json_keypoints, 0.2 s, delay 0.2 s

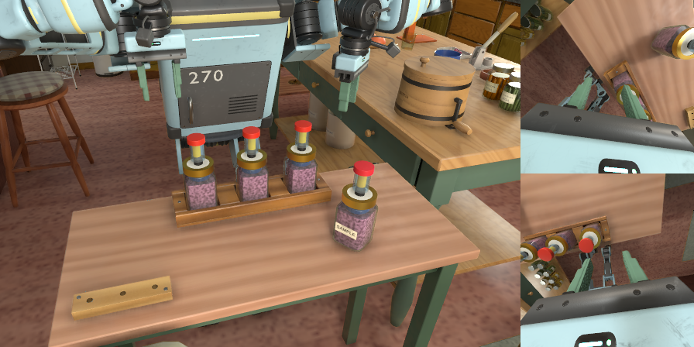R 348 -179 320, 0 0 -100, 0 -100 0, 54. L 343 257 249, 0 -1 -100, 71 -70 0, 54. Base. Camera 1166 -198 627, -81 23 -54, 27 96 0
{"right": {"points": [348.5, -178.9, 440.1, 348.2, -142.4, 320.0, 348.5, -216.3, 320.3]}, "left": {"points": [342.9, 258.0, 369.2, 369.2, 231.5, 249.3, 316.6, 283.4, 249.0]}, "base": [0.0, 0.0, 0.000]}

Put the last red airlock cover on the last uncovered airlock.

{"done": true}
